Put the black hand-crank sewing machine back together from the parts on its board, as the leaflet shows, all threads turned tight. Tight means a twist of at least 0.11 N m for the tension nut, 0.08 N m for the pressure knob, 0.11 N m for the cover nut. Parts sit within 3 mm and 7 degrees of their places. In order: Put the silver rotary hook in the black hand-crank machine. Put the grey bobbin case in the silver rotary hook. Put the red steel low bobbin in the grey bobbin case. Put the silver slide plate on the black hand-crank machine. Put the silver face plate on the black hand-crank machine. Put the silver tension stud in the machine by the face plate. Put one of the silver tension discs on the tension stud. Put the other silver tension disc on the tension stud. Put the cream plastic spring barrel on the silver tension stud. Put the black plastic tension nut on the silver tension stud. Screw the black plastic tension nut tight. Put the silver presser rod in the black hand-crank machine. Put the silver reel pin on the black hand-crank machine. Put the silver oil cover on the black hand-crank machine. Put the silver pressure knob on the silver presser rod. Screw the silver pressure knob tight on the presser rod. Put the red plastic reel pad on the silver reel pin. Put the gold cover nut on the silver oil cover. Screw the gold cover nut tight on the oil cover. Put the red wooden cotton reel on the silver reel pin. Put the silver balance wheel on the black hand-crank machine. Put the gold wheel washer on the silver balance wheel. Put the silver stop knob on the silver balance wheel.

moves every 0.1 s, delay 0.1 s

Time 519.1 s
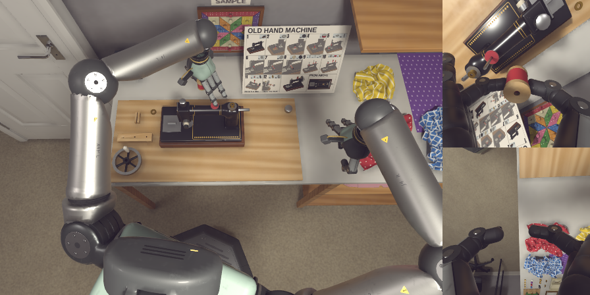C570 R585706316500600499495501600031t500475629i523602629m500523631r477603629e589625241 L484719386499600499429500571022t500522629i523415643m500482630r477416643e431637334

L526499488500516500500
L509508495500508500500
L499508499
hold
hold
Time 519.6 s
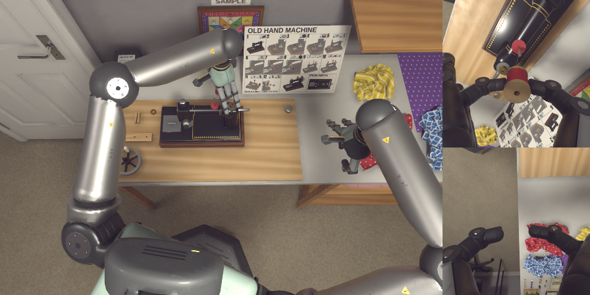C570 R585706316500600499495501600031t500475629i523602629m500523631r477603629e589625241 L496718381498600500449499586022t500522629i523415643m500482630r477416643e441636332

hold
hold
hold
L498500499
L497501499
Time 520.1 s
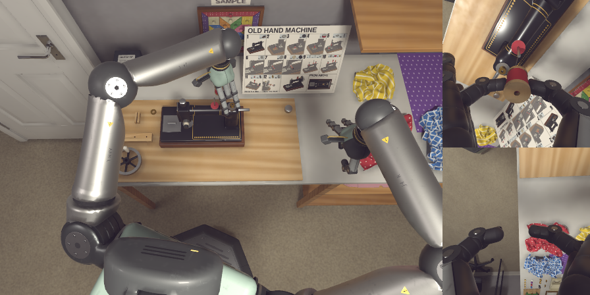C570 R585706316500600499495501600031t500475629i523602629m500523631r477603629e589625241 L496718381498600500449499586022t500522629i523415643m500482630r477416643e440636332

hold
hold
hold
L499500498
L497502498
L496503498499500500500
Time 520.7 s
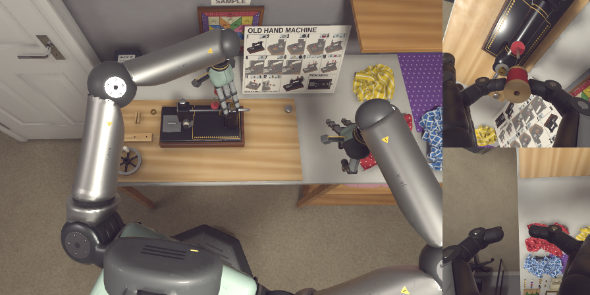C570 R585706316500600499495501600031t500475629i523602629m500523631r477603629e589625241 L496719381498600500449499586022t500522629i523415643m500482630r477416643e440636332

L495503497
L495503497499500500500
L495503497
L496504497499500500500
L496504497
